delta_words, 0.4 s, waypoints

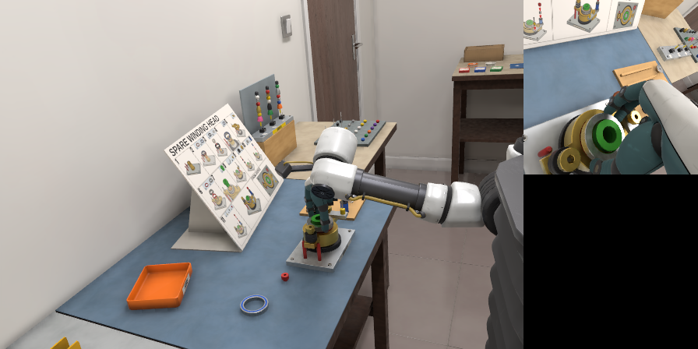R 68 488 914, -1 100 0, -18 0 98, 55, tips 14 12 125, 24 82 126, 6 82 125, -10 40 65, -21 39 58. Base. Camera 567, -5 37 93, 99 13 0

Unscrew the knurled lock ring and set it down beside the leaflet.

R down 1 ccw 22 close 17t503517498i499489499m500489498r500500496l501500496 B500500500
